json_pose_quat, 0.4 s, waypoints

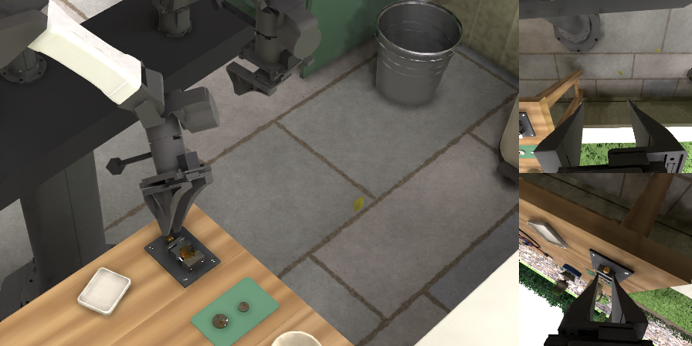R 421 -52 32, 70 -33 -63, 5 91 -42, 23. L 326 245 122, 2 1 -100, -3 100 1, 75. Camera 1106 -651 1195, -43 51 -75, 73 68 5
{"right": {"position": [0.421, -0.052, 0.032], "rotation": [0.374, -0.059, 0.902, -0.208], "gripper": 0.023}, "left": {"position": [0.326, 0.245, 0.122], "rotation": [0.012, -0.017, 1.000, 0.007], "gripper": 0.075}}

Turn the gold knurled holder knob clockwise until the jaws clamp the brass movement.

{"right": {"position": [0.426, -0.053, 0.027], "rotation": [0.371, -0.064, 0.899, -0.222], "gripper": 0.019}, "left": {"rotation": [0.012, -0.018, 1.000, 0.007]}}
